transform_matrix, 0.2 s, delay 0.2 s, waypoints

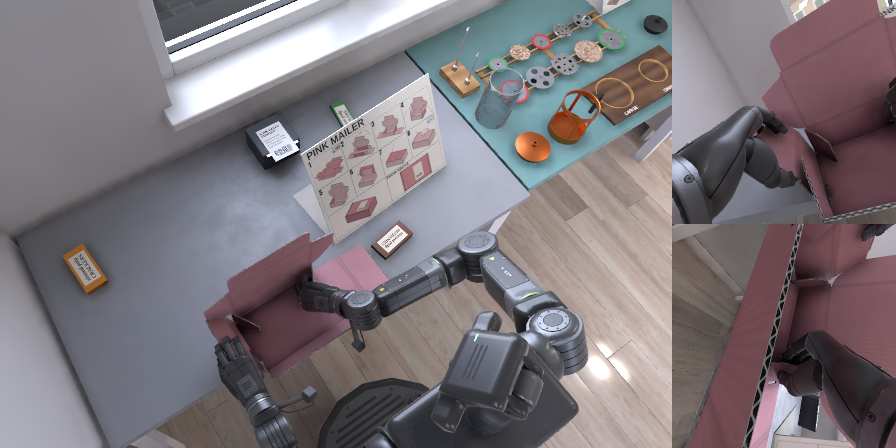R 460 22 20, 60 -32 -73, 44 90 -4, 0, tips 13 44 122, 21 56 124, 4 56 124, -12 55 120, -27 54 109. L 393 259 106, 63 -16 -76, -77 -12 -62, 65, tips 9 -7 124, 21 -82 125, 5 -91 125, -16 -93 121, -26 -83 111. Base. Camera 42 315 1428, 34 -29 -89, -56 -83 5
right matrix: -0.673 0.435 0.598 0.460 0.297 0.900 -0.320 0.022 -0.677 -0.037 -0.735 0.020; gripper: 0.000; thumb: 0.013 0.044 0.122; index: 0.021 0.056 0.124; middle: 0.004 0.056 0.124; ring: -0.012 0.055 0.120; little: -0.027 0.054 0.109
left matrix: -0.010 -0.775 0.632 0.393 -0.981 -0.115 -0.157 0.259 0.194 -0.622 -0.759 0.106; gripper: 0.065; thumb: 0.009 -0.007 0.124; index: 0.021 -0.082 0.125; middle: 0.005 -0.091 0.125; ring: -0.016 -0.093 0.121; little: -0.026 -0.083 0.111
base: 0.000 0.000 0.000

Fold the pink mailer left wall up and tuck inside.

right matrix: -0.686 0.428 0.588 0.456 0.287 0.902 -0.322 0.022 -0.668 -0.053 -0.742 0.010; thumb: 0.020 0.072 0.106; index: 0.020 0.039 0.117; middle: 0.004 0.049 0.120
left matrix: -0.112 -0.693 0.712 0.395 -0.971 -0.078 -0.228 0.285 0.214 -0.716 -0.664 0.136; gripper: 0.057; thumb: 0.015 -0.012 0.125; index: 0.021 -0.083 0.125; middle: 0.004 -0.086 0.125; ring: -0.013 -0.081 0.122; little: -0.027 -0.083 0.109
base: 0.000 0.000 -0.001
